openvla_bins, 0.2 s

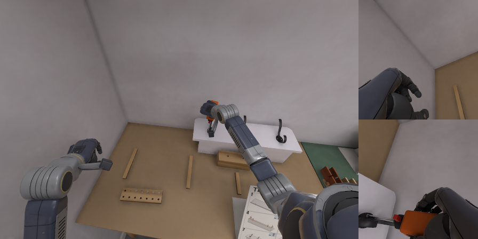R 171 -26 835, 39 15 91, -80 -43 41, 36, tips 7 18 124, 21 67 124, 4 70 124, -13 70 121, -29 67 109. L -293 137 558, -5 50 86, 20 85 -48, 13, tips 15 -27 124, 15 -67 126, 6 -43 74, -10 -41 66, -22 -39 60. Base. Camera 1709, 0 -70 -71

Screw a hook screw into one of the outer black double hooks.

128 129 129 128 128 128 55 128 128 128 128 128 128 128 128 128 128 128 128 128 128 128 128 128 128 128 128 128 36 128 128 128 128 128 128 128 128 128 128 128 128 128 128 128 128 128 128
